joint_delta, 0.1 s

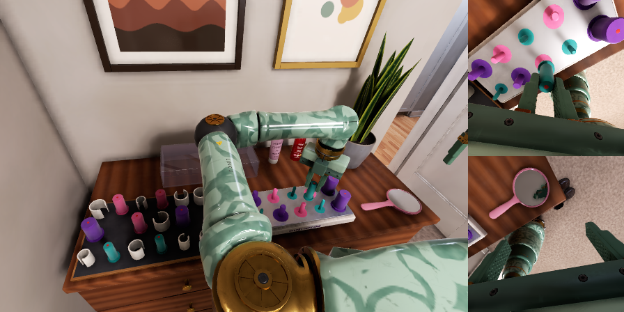R joints 100 55 -76 87 -141 140 160, 495 -355 250, 0 0 -100, 0 -100 0, 110. L joints 96 23 -87 103 130 -115 90, 430 65 155, 0 1 -100, -46 -89 -1, 21. Torso joints 388. Base. Camera -56 275 638, 77 4 -64, 10 -99 6

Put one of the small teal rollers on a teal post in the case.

R504500499500500503498500 L493430507436488500506479 T498 B500500500
